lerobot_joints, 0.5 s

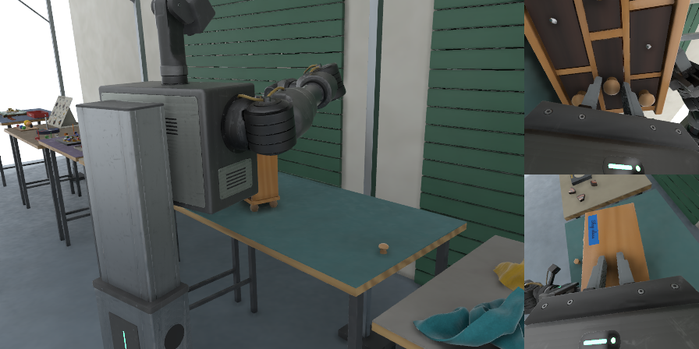R joints 100 -6 -105 72 -27 2 -73, 609 227 257, 28 72 -63, 93 -36 0, 20. L joints 35 56 -92 122 52 -17 -72, 522 222 138, 90 -43 0, -15 -31 94, 35. Torso joints 783. Base. Camera -677 -787 574, 77 57 -27, 59 -81 -3
{"right_j1.pos": 100.3, "right_j2.pos": -5.9, "right_j3.pos": -105.4, "right_j4.pos": 71.9, "right_j5.pos": -27.4, "right_j6.pos": 2.5, "right_j7.pos": -72.9, "right_grip.pos": 18, "left_j1.pos": 35.4, "left_j2.pos": 55.8, "left_j3.pos": -91.5, "left_j4.pos": 121.6, "left_j5.pos": 51.8, "left_j6.pos": -16.8, "left_j7.pos": -71.7, "left_grip.pos": 32, "t1.pos": 783.0, "forward.pos": 0.0, "left.pos": 0.0, "turn_left.pos": 0.0}

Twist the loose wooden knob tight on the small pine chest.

{"right_j1.pos": 99.9, "right_j2.pos": -6.6, "right_j3.pos": -105.9, "right_j4.pos": 70.8, "right_j5.pos": -27.8, "right_j6.pos": 3.1, "right_j7.pos": -73.1, "right_grip.pos": 18, "left_j1.pos": 33.6, "left_j2.pos": 55.8, "left_j3.pos": -88.8, "left_j4.pos": 121.4, "left_j5.pos": 50.2, "left_j6.pos": -16.6, "left_j7.pos": -10.5, "left_grip.pos": 32, "t1.pos": 783.2, "forward.pos": 0.0, "left.pos": 0.0, "turn_left.pos": 0.0}
